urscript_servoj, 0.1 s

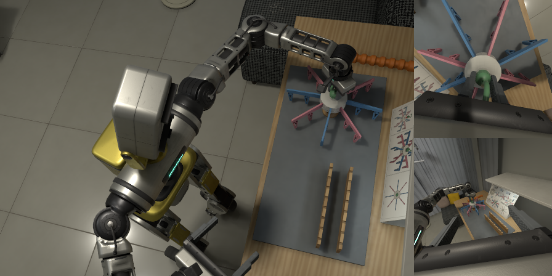R joints 71 49 -18 115 -64 74 -12, 374 -117 512, 23 93 -29, 97 -21 10, 110. L joints 21 82 -18 89 -98 94 -118, 373 527 143, 0 0 -100, -87 49 0, 31. Torso joints 464. Base. Camera 543 -227 1443, -33 28 -90, 85 50 -16
servoj([1.2347, 0.8522, -0.3138, 2.0015, -1.1239, 1.2932, -0.2093]) # right
rq_move(0) # right
servoj([0.3715, 1.4231, -0.3144, 1.5546, -1.7106, 1.6322, -2.0567]) # left
rq_move(183) # left
set_torso([0.464])
set_base([0.000, 0.000, 0.0000])

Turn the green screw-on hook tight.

servoj([1.2353, 0.8513, -0.3147, 2.0003, -1.1245, 1.2936, -0.2097]) # right
servoj([0.3798, 1.4290, -0.3317, 1.5547, -1.7024, 1.6186, -2.5096]) # left
rq_move(206) # left
set_base([0.000, 0.000, -0.0002])
